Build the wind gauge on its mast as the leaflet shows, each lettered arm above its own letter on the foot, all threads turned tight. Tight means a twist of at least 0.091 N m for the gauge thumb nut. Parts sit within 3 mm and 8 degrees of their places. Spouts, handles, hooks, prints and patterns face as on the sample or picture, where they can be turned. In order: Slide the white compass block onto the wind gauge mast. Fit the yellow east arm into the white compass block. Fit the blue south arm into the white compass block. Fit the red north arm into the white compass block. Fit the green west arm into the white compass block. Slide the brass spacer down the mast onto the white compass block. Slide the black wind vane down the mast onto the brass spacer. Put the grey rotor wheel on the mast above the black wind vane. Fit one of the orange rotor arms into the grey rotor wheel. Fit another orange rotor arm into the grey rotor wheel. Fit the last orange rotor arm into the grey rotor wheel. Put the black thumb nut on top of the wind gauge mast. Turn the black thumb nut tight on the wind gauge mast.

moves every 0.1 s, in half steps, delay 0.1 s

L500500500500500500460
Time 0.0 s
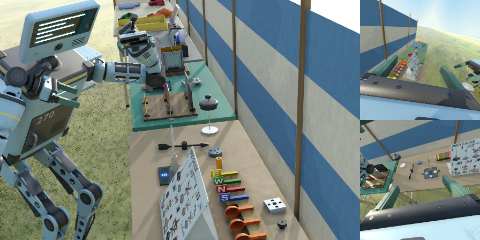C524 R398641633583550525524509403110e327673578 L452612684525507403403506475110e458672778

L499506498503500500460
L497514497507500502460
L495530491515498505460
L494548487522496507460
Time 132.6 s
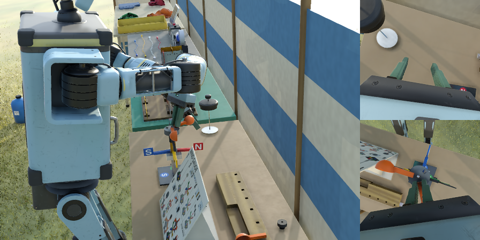C524 R483679643471593479442500581011e495611580 L504707701550587505510500401060e413628728

hold
R500500500
hold
L500502500
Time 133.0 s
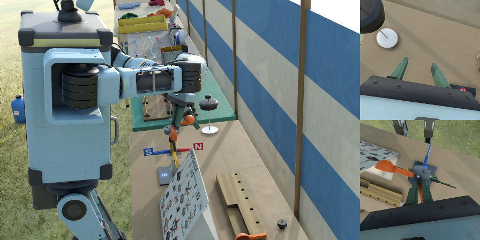C524 R483678643472594480442500581011e495610580 L504706701550587505510500401060e412628728

R500502500499500504500
R500506500494502509500
R500508502494502511500
R500510502
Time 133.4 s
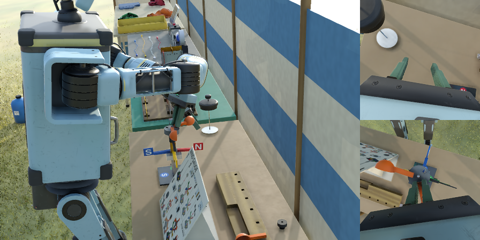C524 R483679644466591477443499582011e494612582 L504707701550587505510500401060e412628728

R500514500
R500516500
R500518500498500500500
R500520500
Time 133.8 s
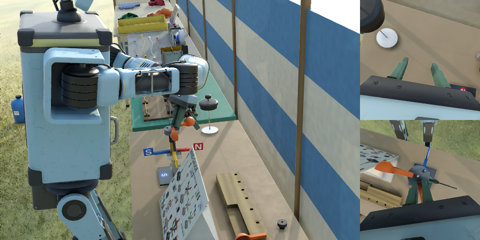C524 R483679644465591476443499582011e493612583 L504707700550587505510500401060e412628728

R498522498
hold
hold
R498510498505500493500
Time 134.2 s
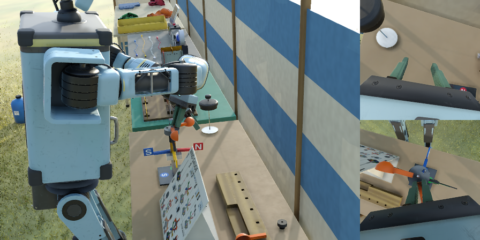C524 R483679644465590476443499582011e492613583 L504707700550587505510500401060e413628728

R496502497508500487500
R496500497508500491500
hold
hold
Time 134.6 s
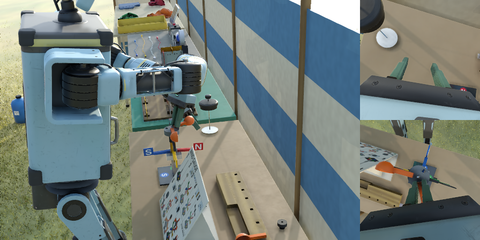C524 R483679643470593480443499582011e495611580 L504707701550587505510500401060e412628728

hold
R498500500500500500517
hold
hold
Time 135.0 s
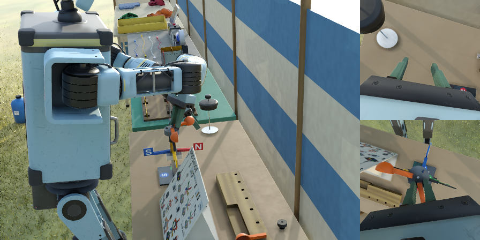C524 R482679643470593480442499582028e495611580 L504707701550587505510500401060e412628728

hold
R502498500
R506488501
R512474502500504500500
R521462498500516500500
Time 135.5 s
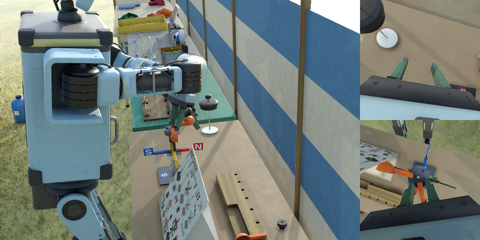C524 R483677644470593480443499582028e496609579 L504707701550587505510500401060e412628728

R527458489500528500500
R529466475500536500500
R531482463500538500500
R530490459500538500500
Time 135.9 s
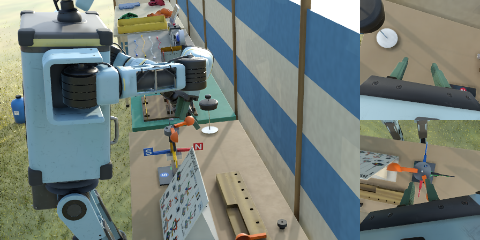C524 R489669640467594487462499592028e502606570 L504707701550587505510500401060e412628728

R528496456500538500508
R526500456500538500500
R527502454500538500500
R527502454498538500500
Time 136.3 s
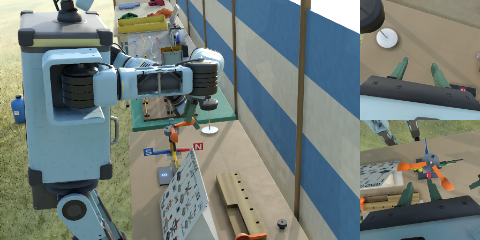C524 R495668631465594497490499599036e508605555 L504707701550587505510500401060e412628728

R527504454498538500500
R527506454500538498500e512492433
R525506452500538498500
R525506454500538500500
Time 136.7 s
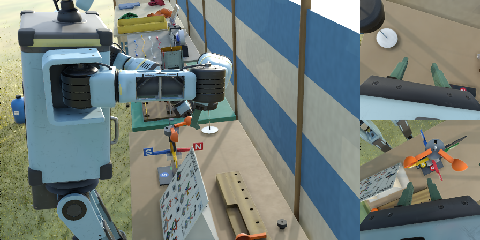C524 R501669620467594507519499598036e511604540 L504707701550587505510500401060e412628728

R525508454500538500500
R525508454498538500500
R525508454498538500500
R527510454500538500500
